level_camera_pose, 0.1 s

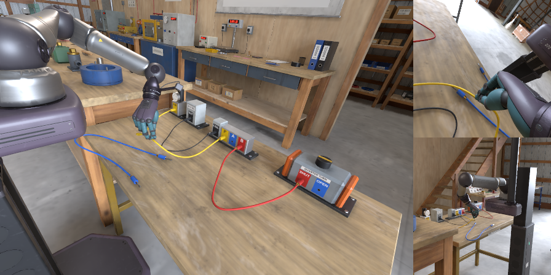R -173 374 636, 7 100 -2, -20 0 -98, 0, tips 13 45 123, 23 44 123, 6 50 126, -9 40 59, -21 40 54. Base. Camera 460, 4 49 87, 100 -9 0
R457594409507600498480500402000t500500500i500500500m500500500r500500500l500500500 B500500500

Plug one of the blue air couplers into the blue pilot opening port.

R453596421507600498478500402000t508537478i494484491m497480486r499501498l500501499
